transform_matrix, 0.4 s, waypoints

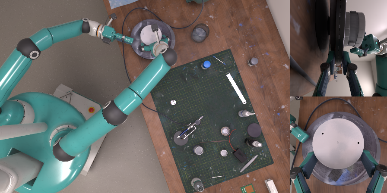R 671 -331 95, 38 42 -82, 73 -68 0, 91. L 638 -225 50, 11 -99 0, 0 0 100, 16. Camera 352 -440 1149, 7 3 -100, 43 -90 0
right matrix: 0.559 0.735 0.384 0.671 0.603 -0.678 0.420 -0.331 0.569 -0.003 -0.822 0.095; gripper: 0.091
left matrix: 0.993 -0.001 0.114 0.638 0.114 -0.003 -0.993 -0.225 0.001 1.000 -0.003 0.050; gripper: 0.016

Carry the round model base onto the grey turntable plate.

right matrix: 0.566 0.726 0.390 0.672 0.600 -0.687 0.409 -0.331 0.565 0.002 -0.825 0.093; gripper: 0.084
left matrix: 0.993 0.004 0.122 0.638 0.122 -0.003 -0.993 -0.225 -0.003 1.000 -0.003 0.048; gripper: 0.028
